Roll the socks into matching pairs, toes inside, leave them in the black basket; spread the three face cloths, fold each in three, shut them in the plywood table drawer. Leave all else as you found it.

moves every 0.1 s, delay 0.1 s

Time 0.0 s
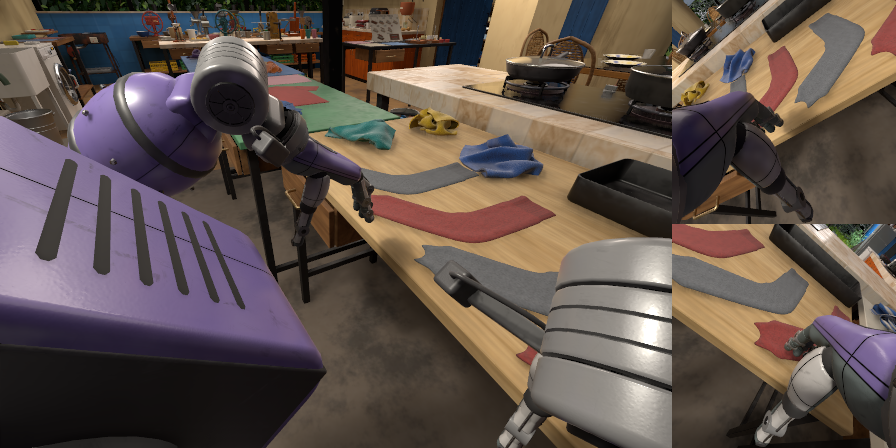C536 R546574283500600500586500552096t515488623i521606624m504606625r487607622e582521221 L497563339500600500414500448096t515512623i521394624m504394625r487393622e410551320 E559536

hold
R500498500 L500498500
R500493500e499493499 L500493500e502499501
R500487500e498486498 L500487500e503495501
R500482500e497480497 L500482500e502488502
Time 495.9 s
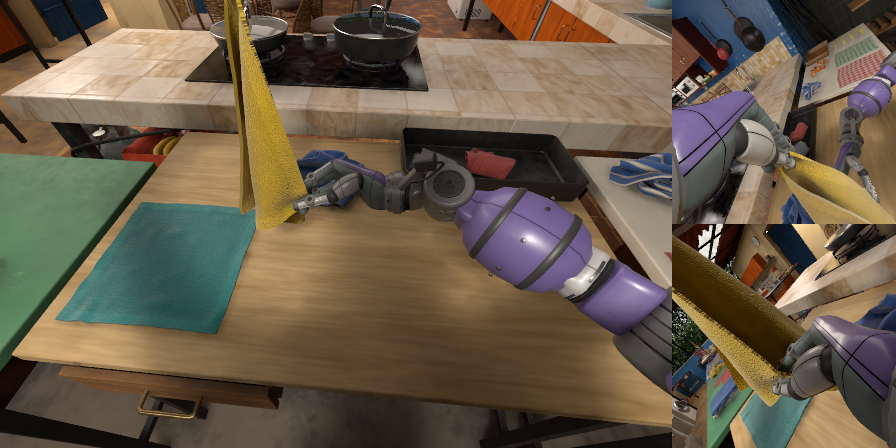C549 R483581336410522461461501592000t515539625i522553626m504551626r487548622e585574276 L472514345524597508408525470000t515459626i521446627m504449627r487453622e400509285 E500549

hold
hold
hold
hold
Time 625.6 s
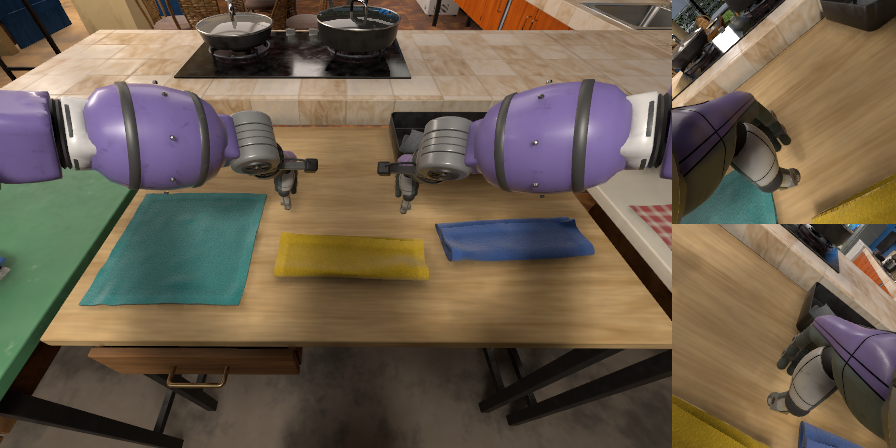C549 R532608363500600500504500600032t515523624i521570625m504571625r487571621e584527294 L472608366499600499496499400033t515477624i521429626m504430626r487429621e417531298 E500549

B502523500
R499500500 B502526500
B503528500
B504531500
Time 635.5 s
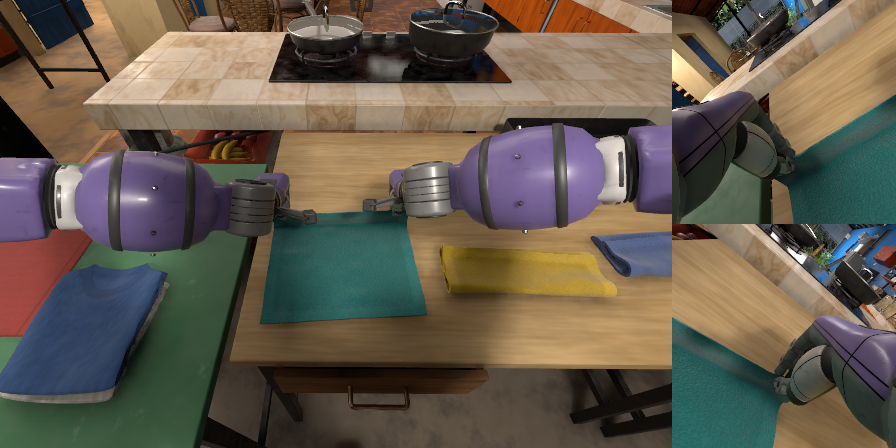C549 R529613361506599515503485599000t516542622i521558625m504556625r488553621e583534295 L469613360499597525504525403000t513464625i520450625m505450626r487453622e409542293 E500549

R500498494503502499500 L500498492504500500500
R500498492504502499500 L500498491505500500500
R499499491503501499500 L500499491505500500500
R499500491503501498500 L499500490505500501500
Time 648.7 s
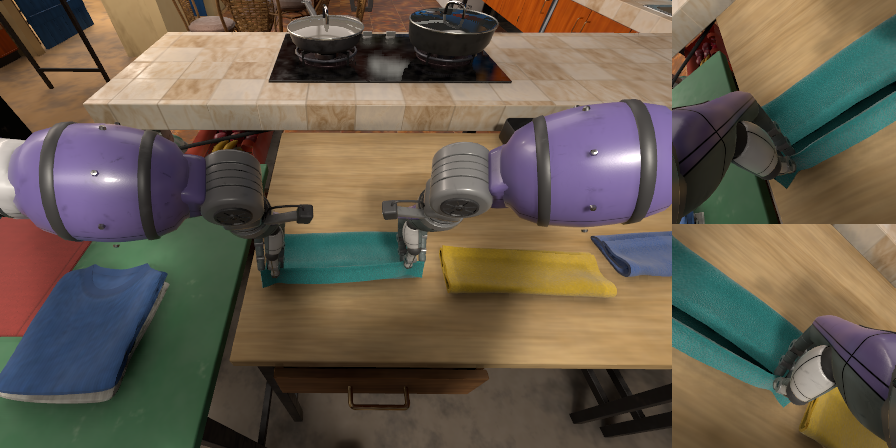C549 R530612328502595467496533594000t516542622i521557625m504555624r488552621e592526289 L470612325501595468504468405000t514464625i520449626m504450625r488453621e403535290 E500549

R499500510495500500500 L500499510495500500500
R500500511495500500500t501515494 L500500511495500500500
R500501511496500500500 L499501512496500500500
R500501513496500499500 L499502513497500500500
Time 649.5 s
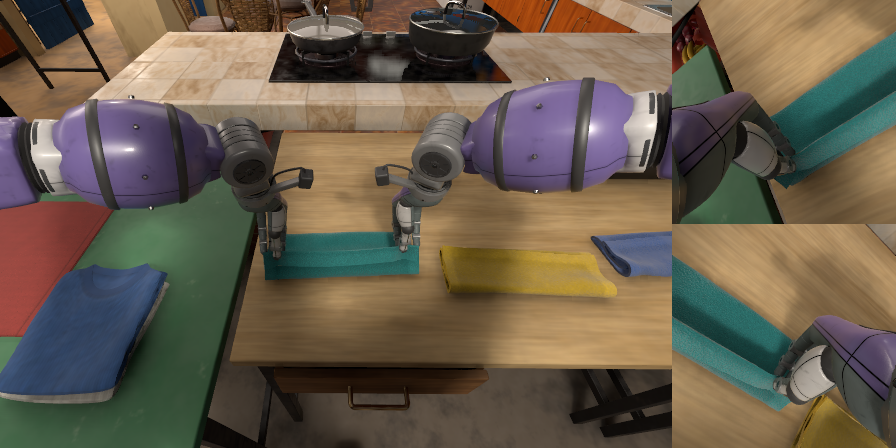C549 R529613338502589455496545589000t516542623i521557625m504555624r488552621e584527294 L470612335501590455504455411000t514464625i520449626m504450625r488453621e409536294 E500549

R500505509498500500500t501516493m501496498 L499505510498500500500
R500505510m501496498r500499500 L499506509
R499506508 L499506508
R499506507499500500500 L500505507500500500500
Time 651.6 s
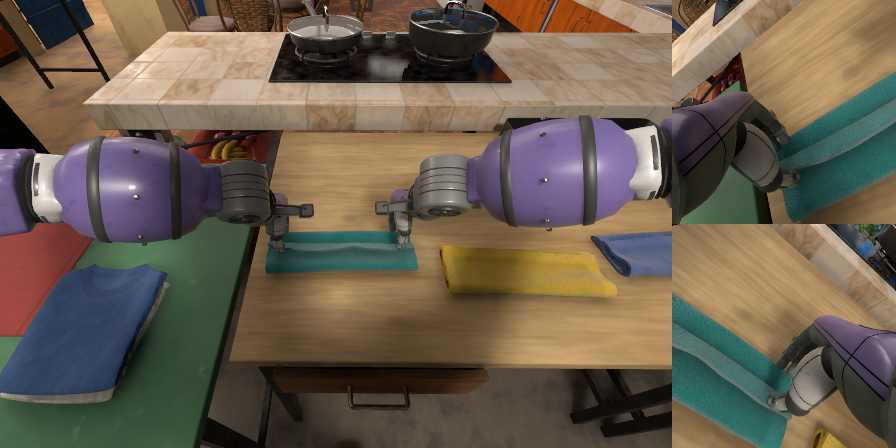C549 R529617347500600493496507600032t515523624i521571625m504570625r488571622e587531292 L469617345501600493504493400032t515477624i521429625m504430625r488430622e406540292 E500549

R500499503505500500500 L500500503505500500500
R500500503502500500500 L500501503
R500501503 L500500503
L500500501
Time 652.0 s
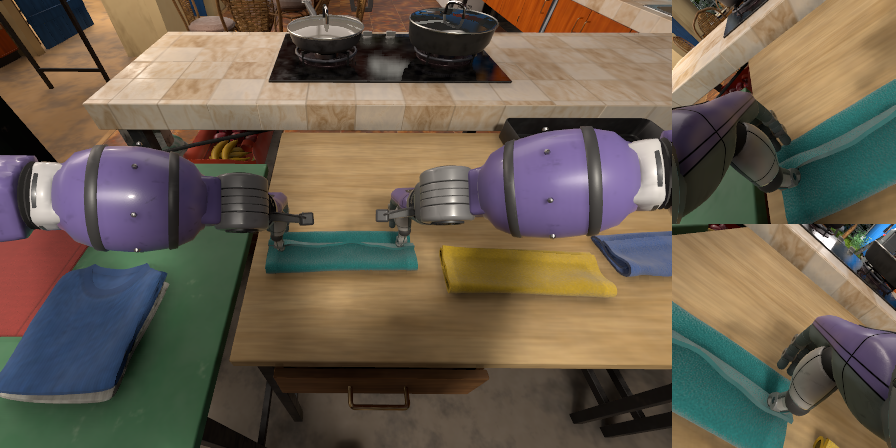C549 R528616349500600500496500600032t515523625i521571625m504570625r488571622e588533291 L469617346501600500504500400033t515477624i521430625m504430625r488429622e406540292 E500549

hold
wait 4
R500500502 L500500503
R500500505 L500500505
R499500507 L500501507
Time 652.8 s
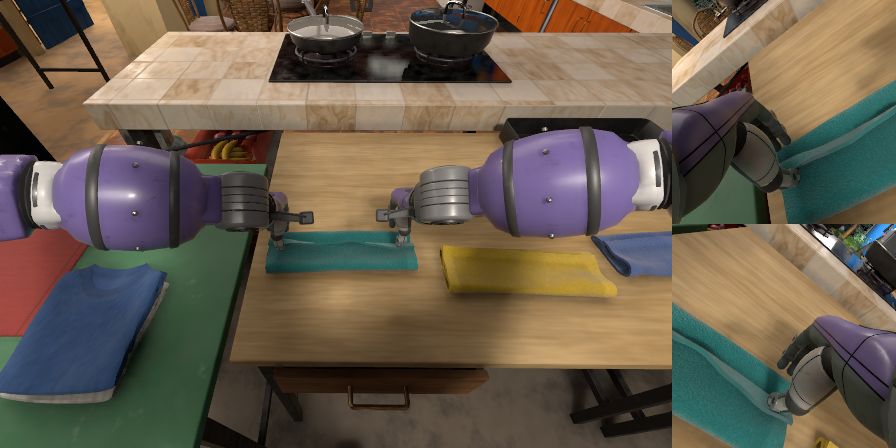C549 R529616350500600500496500600032t515523625i521571625m504570625r488571622e588533292 L469616347501600500504500400033t515477624i521430625m504430625r488429622e406540292 E500549

R499501508 L499501508
R499501509e494497504 L499500509
R500500510 L500500509
R500500511 L500500511
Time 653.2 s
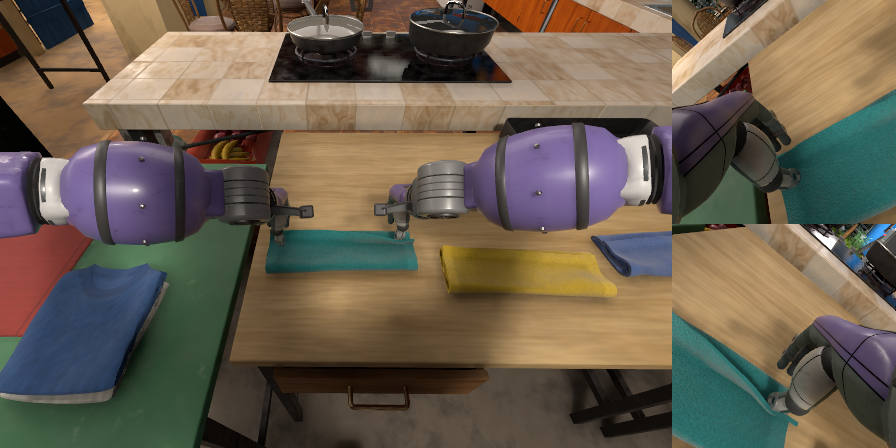C549 R528617353500600500496500600032t515523625i521571625m504570625r488571622e586532293 L469617350501600499504499400033t515477624i521430625m504430625r488429622e407541292 E500549

R500500511 L499501511
R499500511 L499500511
R499500512 L500500512
R499500513 L500500513e507497504
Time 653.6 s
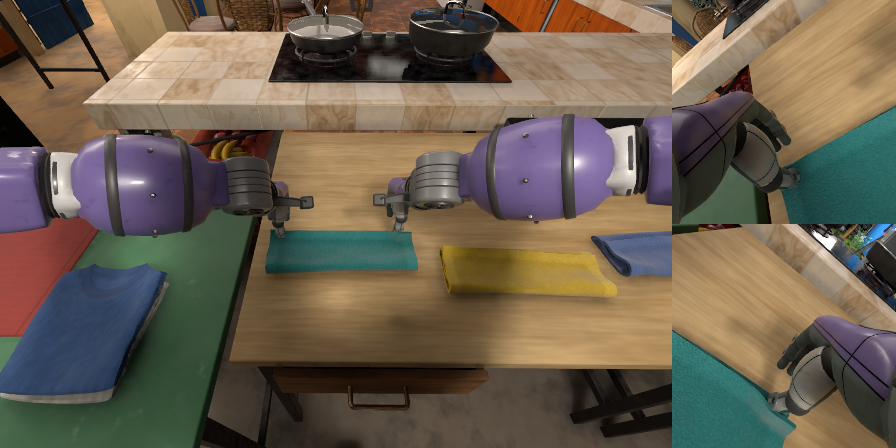C549 R528617358500600500496500600032t515523625i521571625m504570625r488571622e584532294 L469617355501600499504499400033t515477624i521430625m504430625r488429622e409541293 E500549

R500500513 L499500513
R500500512 L499499513
R499500511 L499500510
R499498509 L500499509
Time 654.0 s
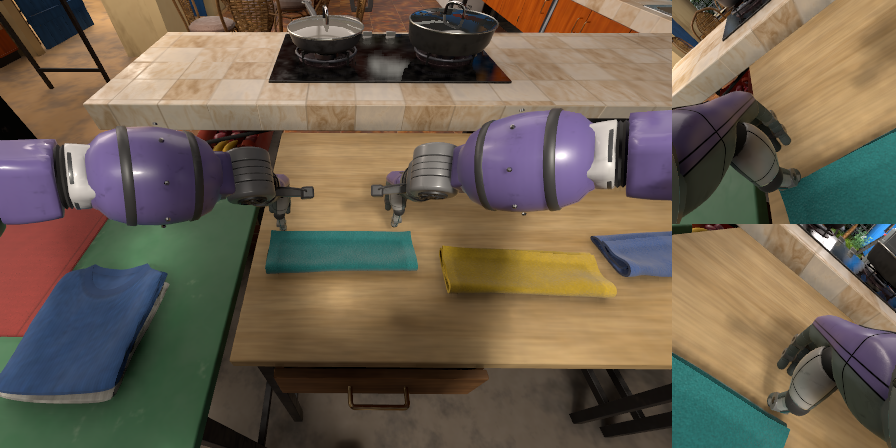C549 R528617363500600499496501600032t515523625i521571625m504570625r488571622e580533296 L468617361500600499504499400033t515477624i521430625m504430625r488429622e412540295 E500549

R500497507 L500497507
R500494507 L500494506
R500492506 L500492506
R500491505 L500491506
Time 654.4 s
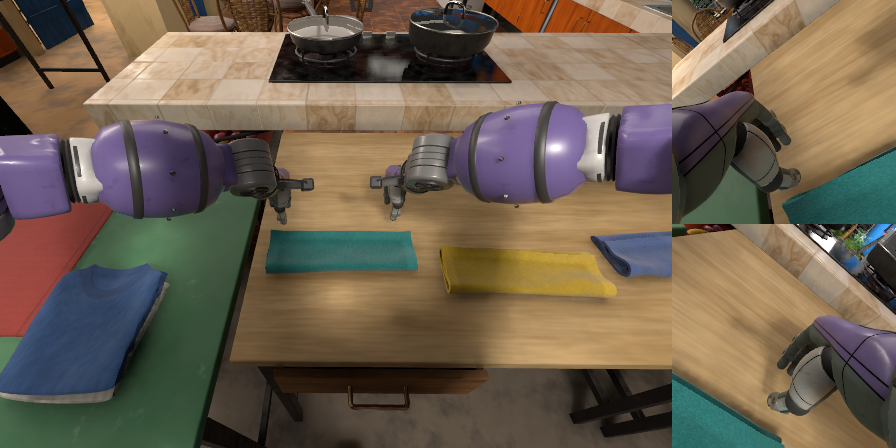C549 R528616367500600500496500600032t515523625i521571625m504570625r488571622e579532297 L468616364501600499504499400033t515477624i521430625m504430625r488429622e413540296 E500549

R500490504 L500490504
R500489503 L499489503
R500489502 L499489502
R500491502 L500490502
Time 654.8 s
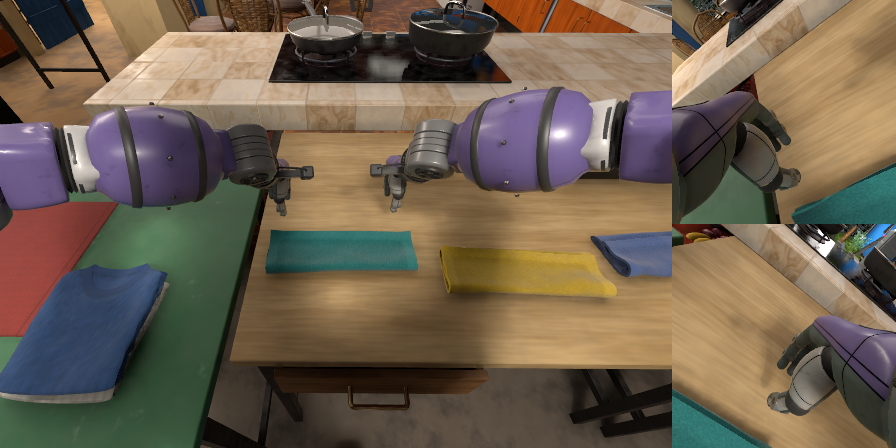C549 R528611368500600500496500600032t515523625i521571625m504570625r488571622e578530297 L468611366501600500504499400033t515477624i521430625m504430625r488429622e413538296 E500549

R500492501 L500492501
R500495501 L500495501
hold
R500500500
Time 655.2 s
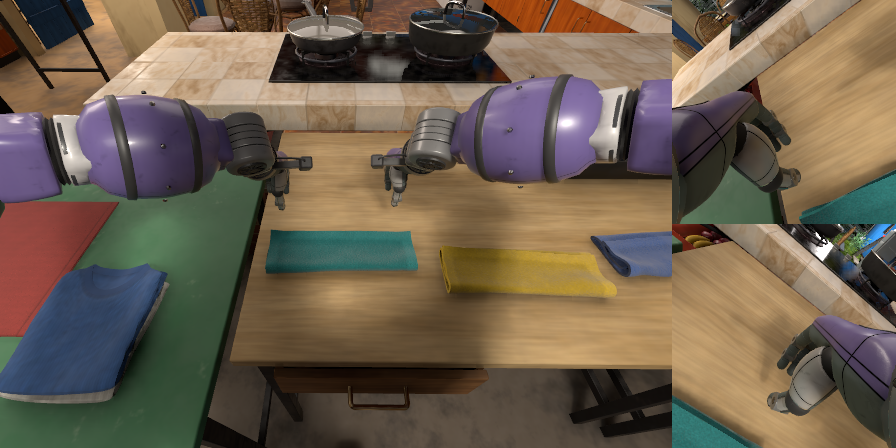C549 R528608369500600500496500600032t515523625i521571625m504570625r488571622e579528297 L468608366501600500504500400033t515477624i521430625m504430625r488429622e413537296 E500549

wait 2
B500499500
B499496500
B497492500
L501500499 B496488500
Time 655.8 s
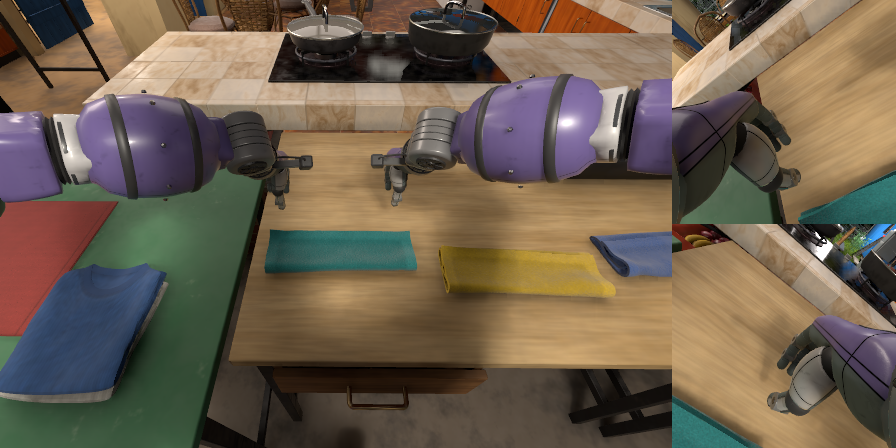C549 R528608369500600500496500600032t515523625i521571625m504570625r488571622e579528297 L468608367501600499504499400033t515477624i521430625m504430625r488429622e413536296 E500549

B495485500
B494482500
B493479500
B493476500
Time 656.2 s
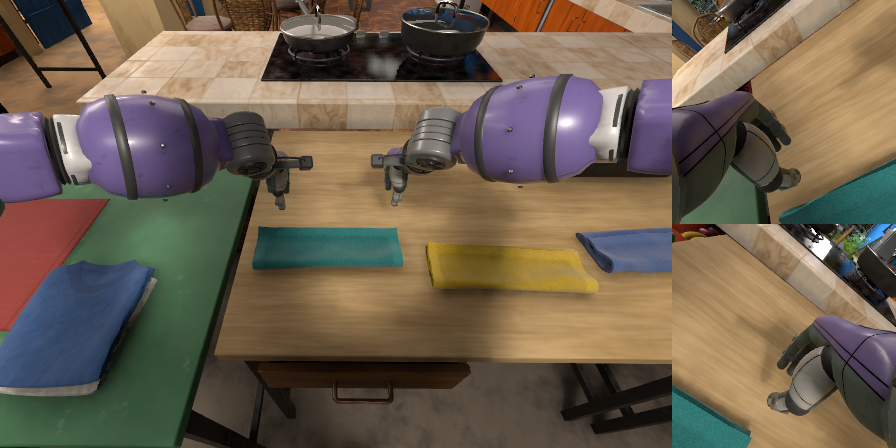C549 R528608369500600500496500600032t515523625i521571625m504570625r488571622e579528297 L468608366501600499504499400033t515477624i521430625m504430625r488429622e413537296 E500549

B492474500
B491471499
B490469499
B489467500
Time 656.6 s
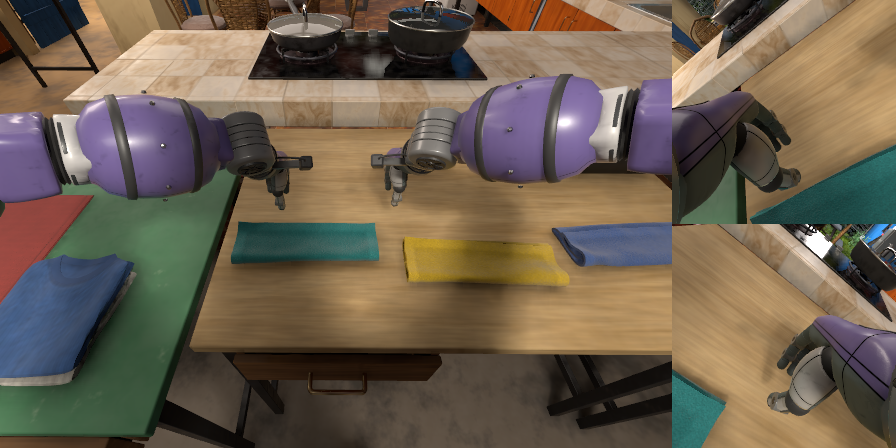C549 R528608369500600500496500600032t515523625i521571625m504570625r488571622e577528297 L468608366501600499504499400033t515477624i521430625m504430625r488429622e411537297 E500549

B488465500
B488464500
B488463500
B488462500
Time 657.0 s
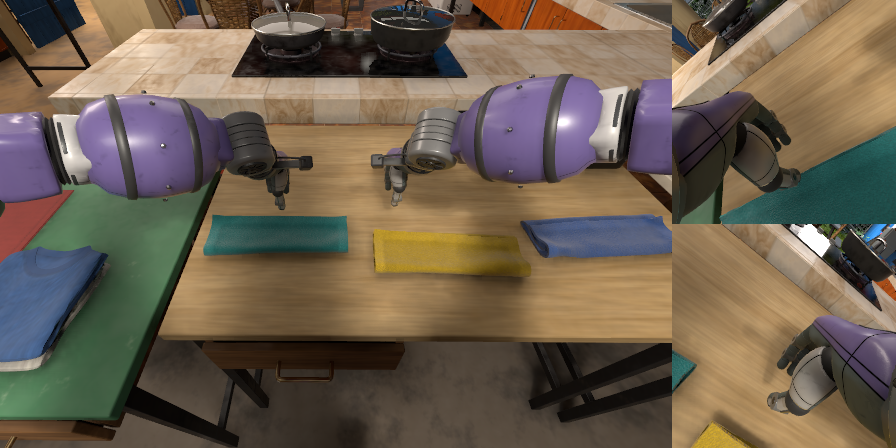C549 R528608369500600500496500600032t515523625i521571625m504570625r488571622e577528298 L468608366501600500504500400033t515477624i521430625m504430625r488429622e411537297 E500549

B488462500
B488461500
B488461499
B487461499
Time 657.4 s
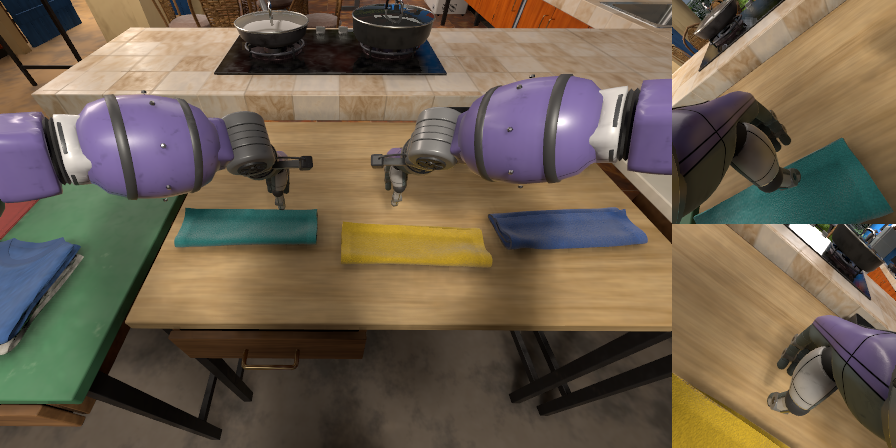C549 R528608369500600500496500600032t515523625i521571625m504570625r488571622e577528298 L468608366501600500504500400033t515477624i521430625m504430625r488429622e411537297 E500549

B488462500
B488463500
B489465500
B489466500
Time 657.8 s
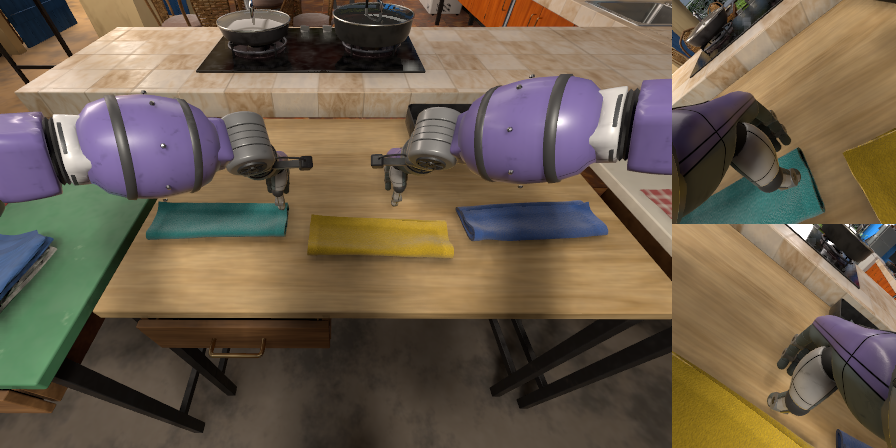C549 R527608369500600500496500600032t515523625i521571625m504570625r488571622e577528298 L468608366500600500504500400033t515477624i521430625m504430625r488429622e411537297 E500549

B489468500
B490470499
B491471500
B492474500
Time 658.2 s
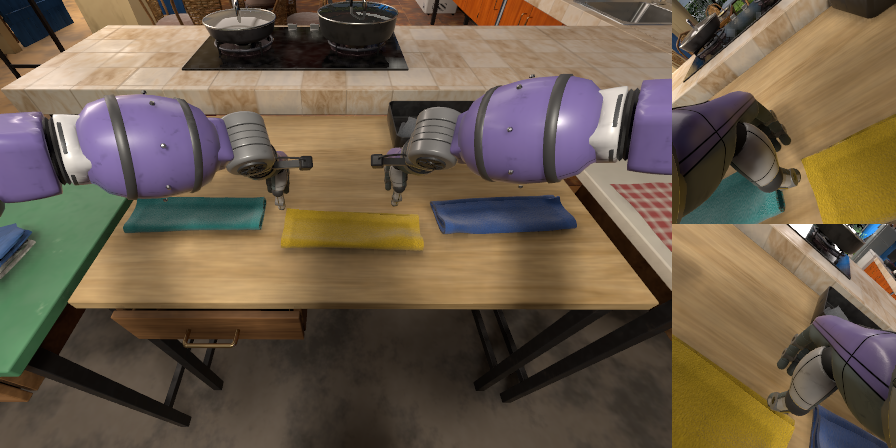C549 R528608369500600500496500600032t515523625i521571625m504570625r488571622e579528297 L468608366500600500504500400033t515477624i521430625m504430625r488429622e413537296 E500549

B493477500
B494480500
B494483500
B495486500
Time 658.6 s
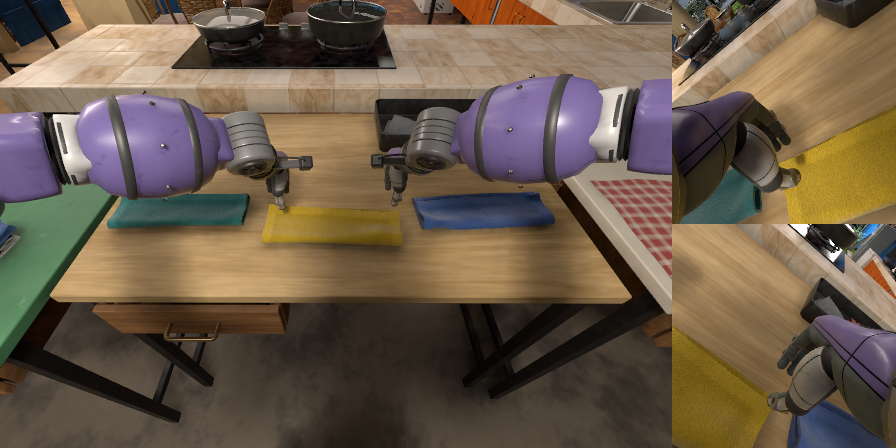C549 R528608369500600500496500600032t515523625i521571625m504570625r488571622e578528297 L468608366500600500504500400033t515477624i521430625m504430625r488429622e412537297 E500549

B496489500
B498492500
hold
hold
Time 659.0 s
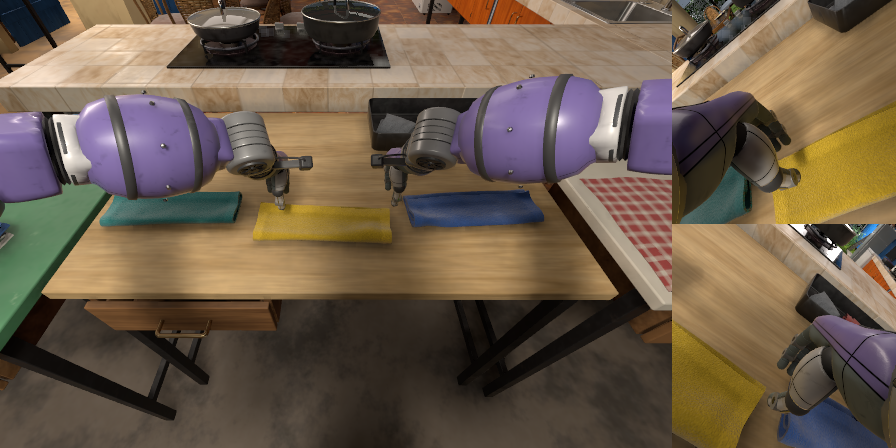C549 R527608369500600500496500600032t515523625i521571625m504570625r488571622e578528297 L468608366500600500504500400033t515477624i521430625m504430625r488429622e412537296 E500549

hold
hold
hold
L496498495501500500500t500498500i500502500m500502500r500503500
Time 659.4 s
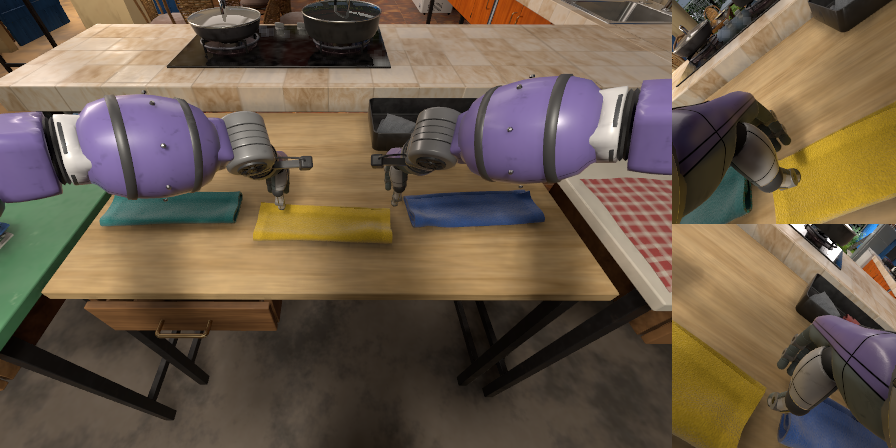C549 R528608369500600500496500600032t515523625i521571625m504570625r488571622e579528297 L468608366501600500504500400033t515477624i521430625m504430625r488429622e413537296 E500549

L491497489502500500500t500497500i500501500m500501500
L488497486503501500500t500490498i500505499m500502499
L489497485503501500500t500499500i500501500m499500500
L488497484503500500500t500493498i500505499m500502499
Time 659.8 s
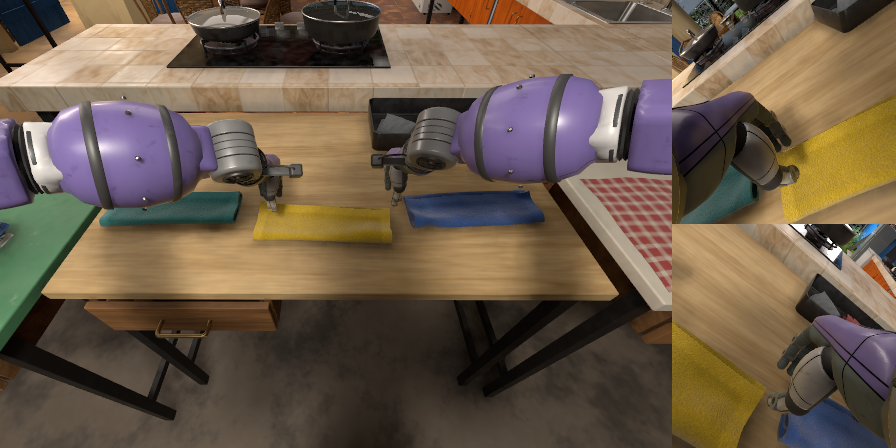C549 R528608369500600500496500600032t515523625i521571625m504570625r488571622e579528297 L464606361500600504503504400024t515471623i521433625m504432624r488432622e406536292 E500549

L487497482503500500500t500504501i500499501m500500501
L485498481503501500500t500497500i500501500
L485498480503501500500t500504502i500498501m500500501
L484498478504501501500t500503501i500499500e479496482
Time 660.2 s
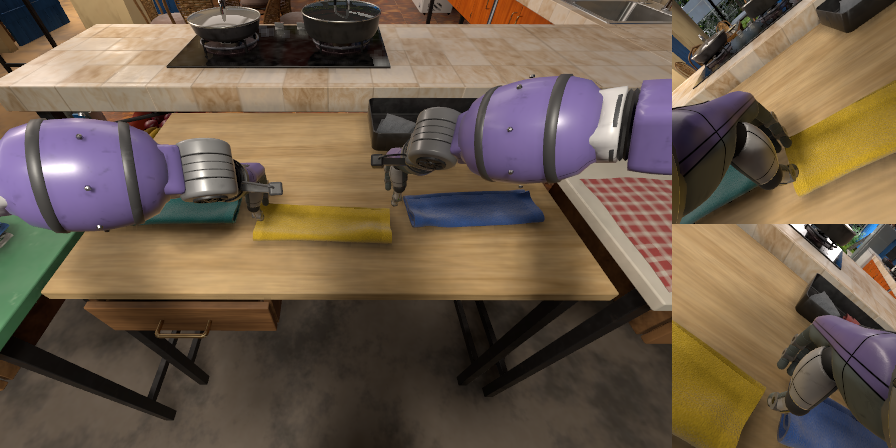C549 R528608369500600500496500600032t515523625i521571625m504570625r488571622e579528297 L458605353501600509503509400023t515471624i521433625m504432625r488432622e397536285 E500549

L484499477504501501500
L484499477504501500500
L484500476504501500500
L484500475504501500500
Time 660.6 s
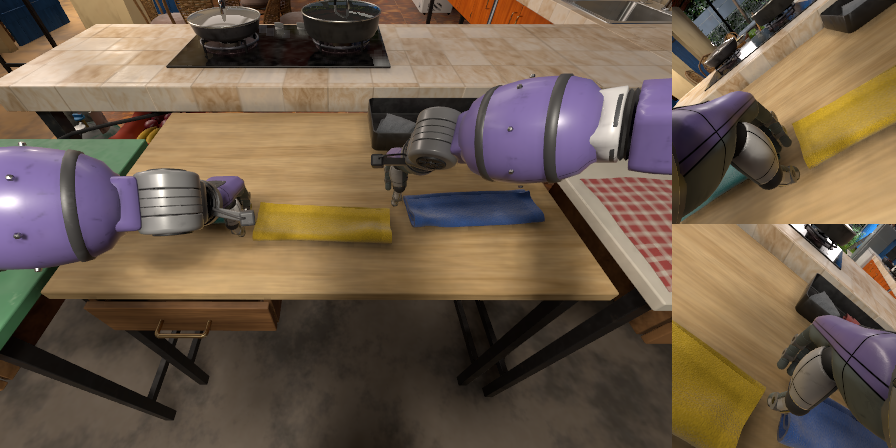C549 R528608369500600500496500600032t515523625i521571625m504570625r488571622e579528297 L451605344500599515501515401027t515474625i521432625m504432625r488432622e390536278 E500549

L484501474505501500500
L484502472506500500500
L484503470507500500500
L485505467508500500500e485504469
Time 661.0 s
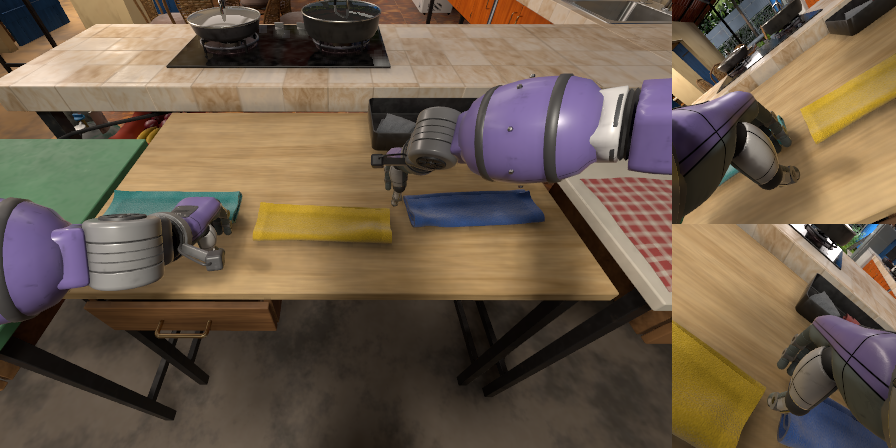C549 R528608369500600500496500600032t515523625i521571625m504570625r488571622e579528297 L444605333500597524500524403027t515474625i521432625m504432625r488432622e381538267 E500549

L486507465508500500500e486502469
L486509464508500500500
L486511465508500500500
L486513467509500500500
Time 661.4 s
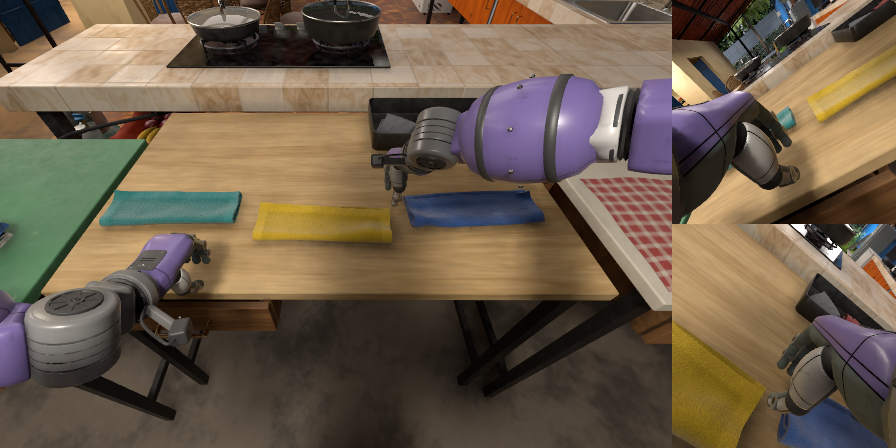C549 R528608369500600500496500600032t515523625i521571625m504570625r488571622e579528297 L437609316500593537501537407027t515474625i521432625m504432625r488432622e374540249 E500549

L487513469509500500500
L487514472508500501500
L488515478508500501500
L489516483508500500500
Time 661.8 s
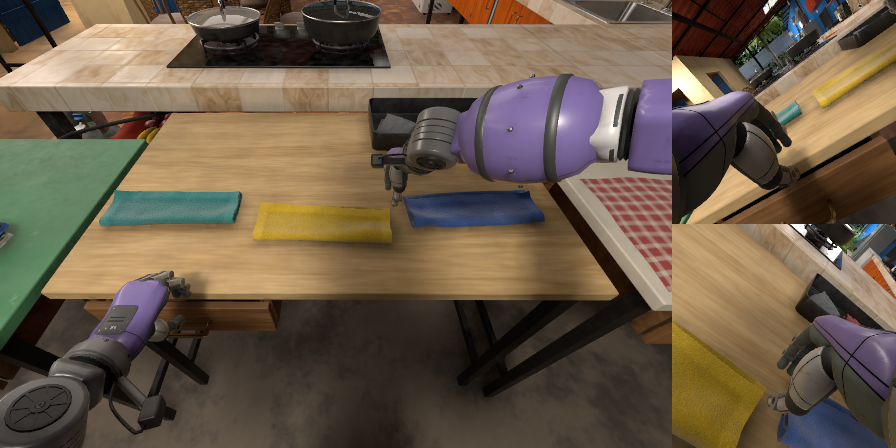C549 R528608369500600500496500600032t515523625i521571625m504570625r488571622e579528297 L432614305499588547500547412027t515474625i521432625m504432625r488432622e372541242 E500549

L490516488508501500500
L490517493508500500500
L489519495507500500500
L491520497507500500500
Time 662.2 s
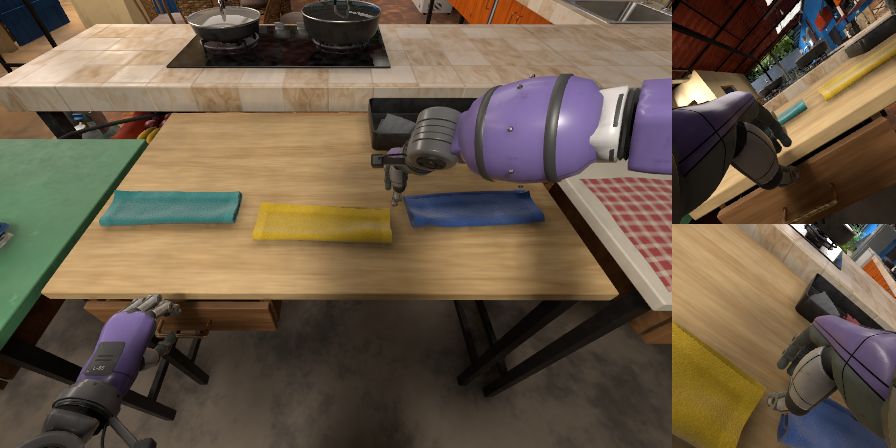C549 R528608369500600500496500600032t515523625i521571625m504570625r488571622e579528297 L427621301500582558500558418027t515474625i521432625m504432625r488432622e373545241 E500549

L491522498507500500500
L492523498506500500500
L493524498505500500500
L495523498505500500500
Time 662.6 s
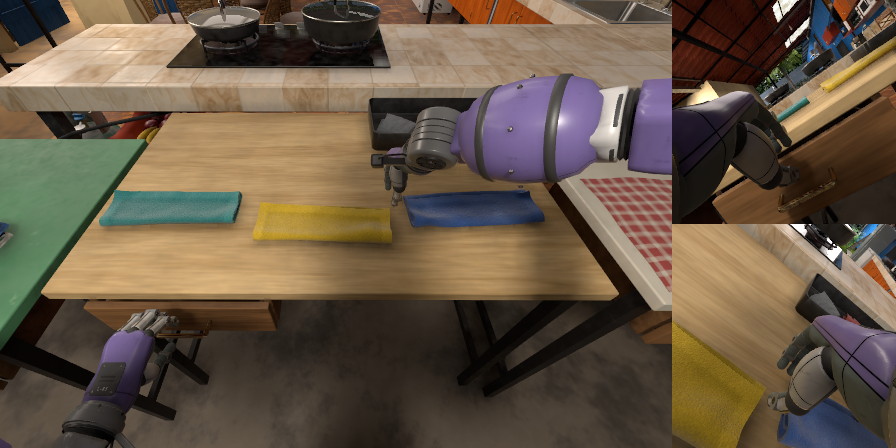C549 R528608369500600500496500600032t515523625i521571625m504570625r488571622e579528297 L424630300500576566500566424027t515474625i521432625m504432625r488432622e376552244 E500549

L495521499505500501500e509521501
L495520499505499501500
L496518498504499500500
L499510499
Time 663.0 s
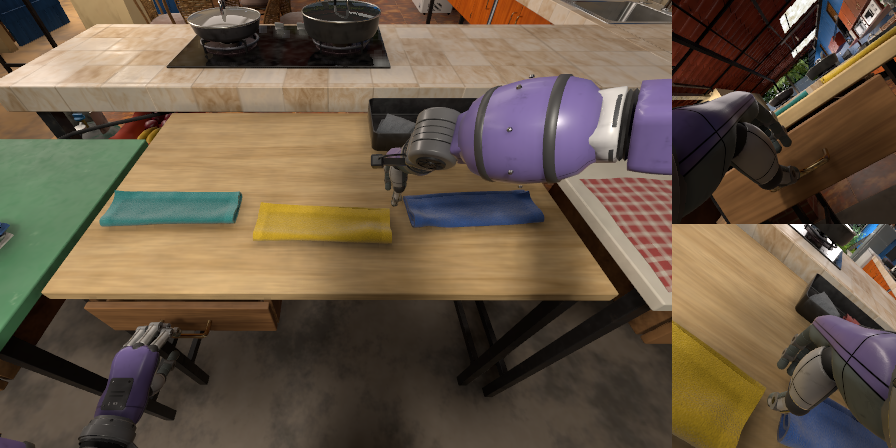C549 R528608369500600500496500600032t515523625i521571625m504570625r488571622e579528297 L421640300500570571500571430027t515474625i521432625m504432625r488432622e380561246 E500549

L500503500
L500500501500500500500
hold
L500500500
hold
L499501502
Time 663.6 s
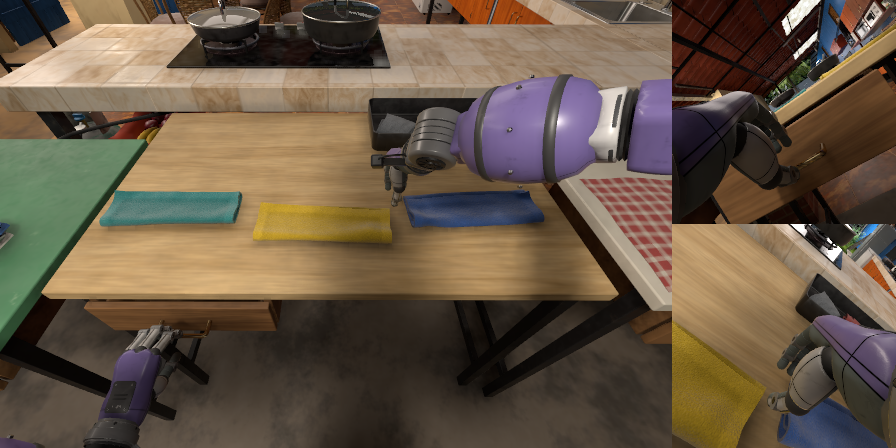C549 R528608369500600500496500600032t515523625i521571625m504570625r488571622e579528297 L421641300500570572500572430027t515474625i521432625m504432625r488432622e381564247 E500549

L499503504
L500504504
L500504504
L500504504
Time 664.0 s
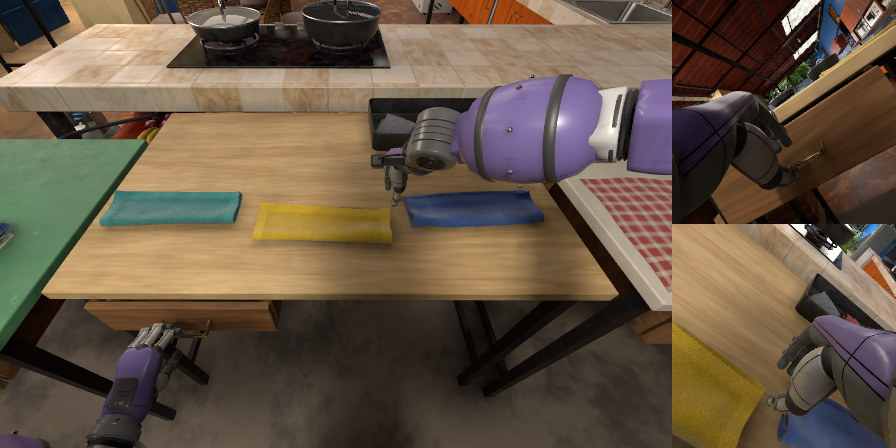C549 R528608369500600500496500600032t515523625i521571625m504570625r488571622e579528297 L421642301500569572500572431027t515474625i521432625m504432625r488432622e382565247 E500549

L500504504
L500504504
L500504504
L500504504
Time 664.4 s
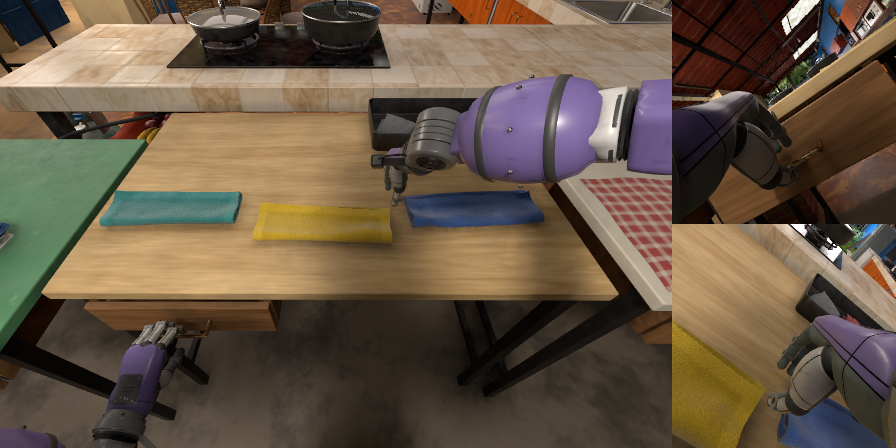C549 R528608369500600500496500600032t515523625i521571625m504570625r488571622e579528297 L421644303500569572500572431027t515474625i521432625m504432625r488432622e382566248 E500549

L500504504
L500504504
L500503504
L500503504
